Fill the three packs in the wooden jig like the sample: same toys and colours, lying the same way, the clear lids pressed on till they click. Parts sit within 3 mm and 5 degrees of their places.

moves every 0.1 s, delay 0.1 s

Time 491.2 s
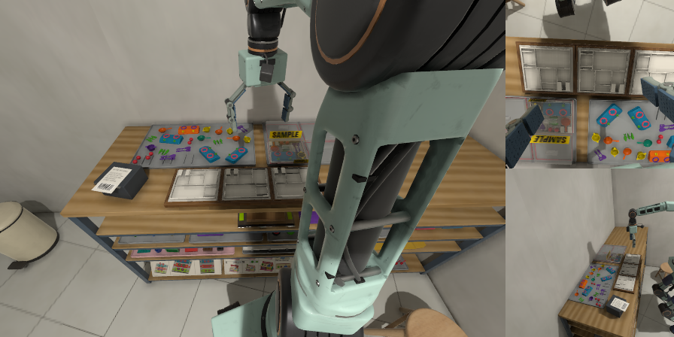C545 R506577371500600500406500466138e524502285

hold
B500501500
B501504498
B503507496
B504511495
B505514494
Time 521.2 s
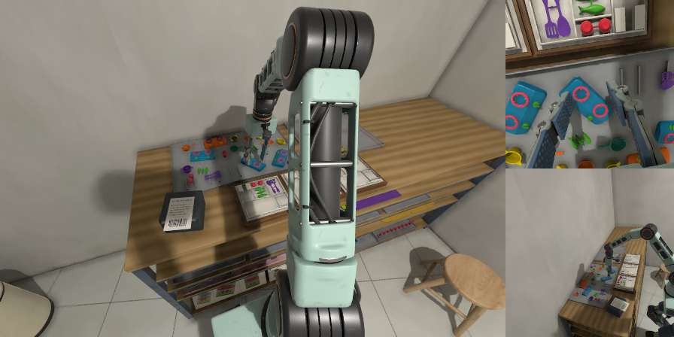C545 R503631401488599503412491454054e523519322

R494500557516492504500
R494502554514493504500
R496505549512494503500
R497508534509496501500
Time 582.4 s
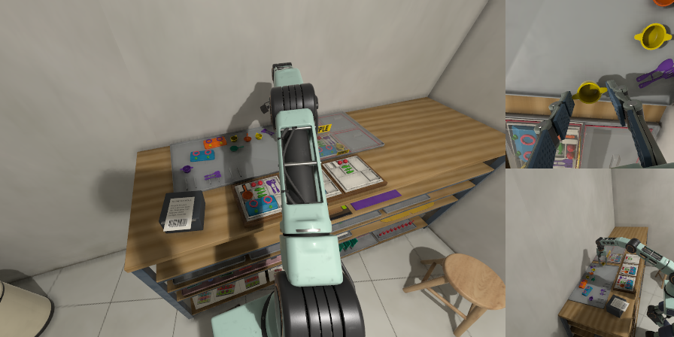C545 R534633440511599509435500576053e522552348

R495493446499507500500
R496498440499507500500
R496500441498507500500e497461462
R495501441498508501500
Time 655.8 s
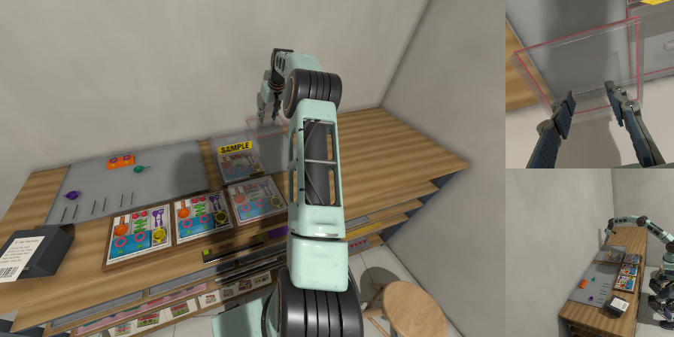C545 R516618451489594532406500467049e529541341

R471497445
R470500442
R470500441
R469501440498500501500
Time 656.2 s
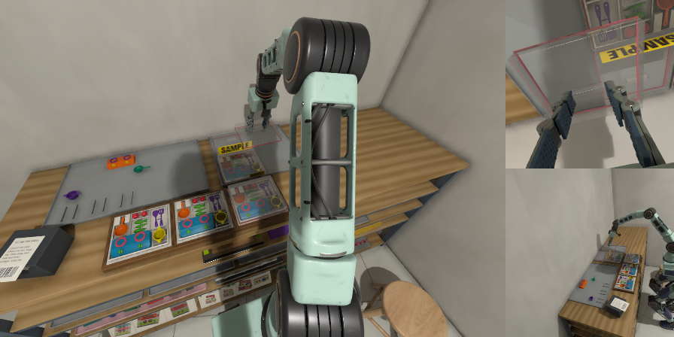C545 R504616428490594534405501467049e525520323

R469501442
R469501442
R470500443
R469500442499500500500
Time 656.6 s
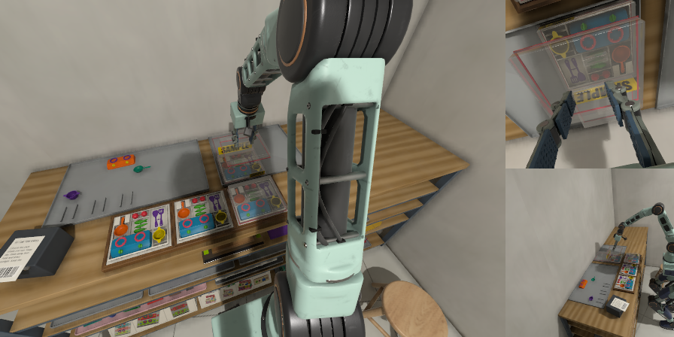C545 R489616399489594533405500468049e519507300

R469500442
R469500443
R469501443
R469500443
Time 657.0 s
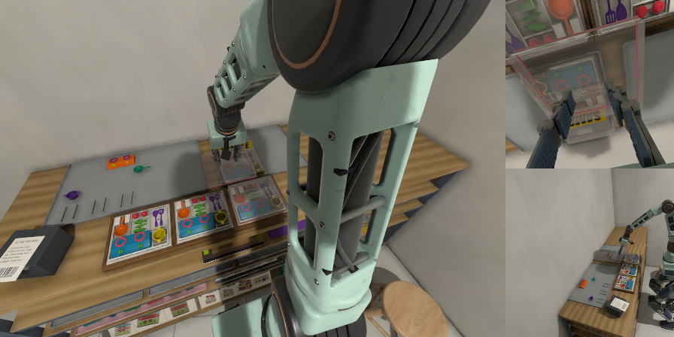C545 R477616376489594533405501468049e518503286

R469501443
R470508445
R473518451
R482523468
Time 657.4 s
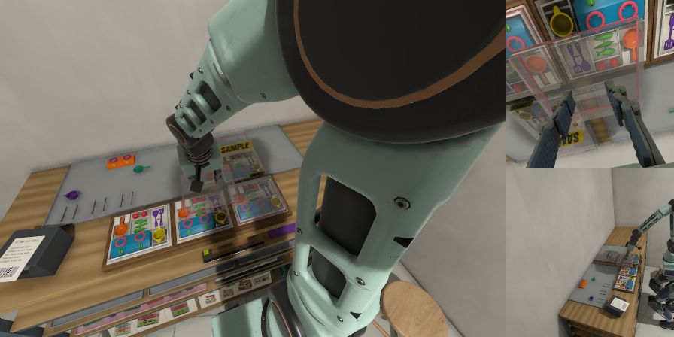C545 R462618348490594534405501468049e518501273

R491524484
R497516495
R499506499
hold
